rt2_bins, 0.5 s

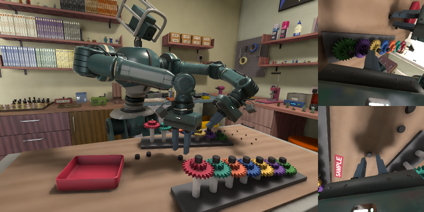R 541 -137 45, 1 1 -100, -96 -26 -1, 29. L 518 42 81, -33 -60 -73, -38 -62 68, 0. Base. Camera 864 -470 278, -78 59 -20, 60 80 2

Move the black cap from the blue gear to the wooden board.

0 93 178 178 128 128 128 188 128 128 128 128 128 128 255 128 128 128
